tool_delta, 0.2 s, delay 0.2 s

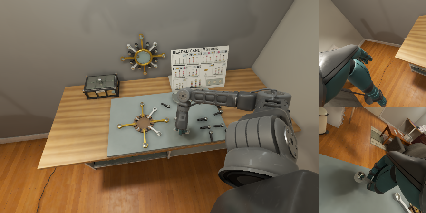R 129 747 374, 0 100 1, -19 1 -98, 6, tips 15 35 125, 24 56 125, 6 56 126, -10 42 57. L -404 372 -37, 0 100 0, 93 0 -38, 96, tips 15 12 123, 21 -106 124, 4 -106 125, -13 -107 122. Base. Head -68 54. Camera 815, 0 81 59, 100 0 0

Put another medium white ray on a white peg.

R447488494500502567494t501509498i499495498m500495498r500501499 L500500500 B500500500
